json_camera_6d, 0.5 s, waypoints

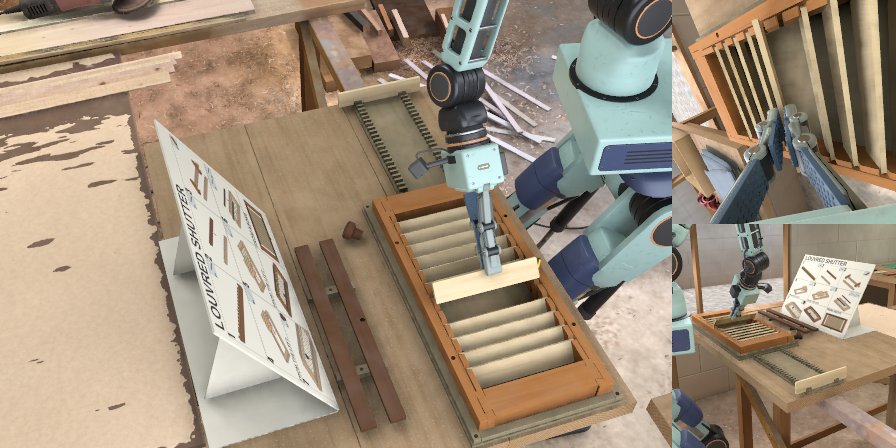R 240 58 1278, 21 97 14, -21 -9 97, 4. Camera 1056, -2 -69 -73
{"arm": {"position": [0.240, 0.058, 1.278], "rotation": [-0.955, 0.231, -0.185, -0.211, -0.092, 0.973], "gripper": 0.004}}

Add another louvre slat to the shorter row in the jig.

{"arm": {"position": [0.244, 0.081, 1.283], "rotation": [-0.955, 0.232, -0.186, -0.212, -0.092, 0.973], "gripper": 0.000}}
